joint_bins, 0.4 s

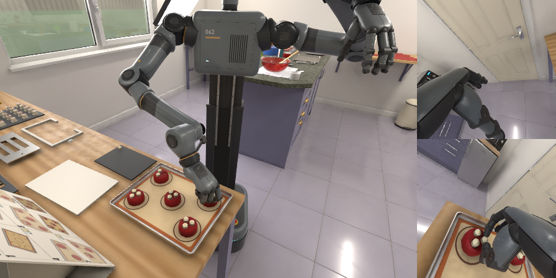R joints 44 35 -66 88 48 -42 12, 588 -6 31, -1 1 -100, 64 77 0, 4, tips 17 30 108, 25 56 110, 6 44 63, -13 42 57. L joints 1 80 33 137 77 -99 53, 440 358 445, 0 -2 -100, -97 -24 0, 96, tips 17 13 122, 29 -106 123, 6 -107 125, -18 -107 121. Torso joints 802. Base. Camera 1081 56 572, -84 -11 -53, -14 99 2

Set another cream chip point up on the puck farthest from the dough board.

126 138 132 143 129 123 130 32 129 125 128 129 135 127 128 127 132 128 127 131 128 128 128 128 128 128 128 255 128 128 128 128 128 128 128 128 128 128 128 128 128 128 128 128
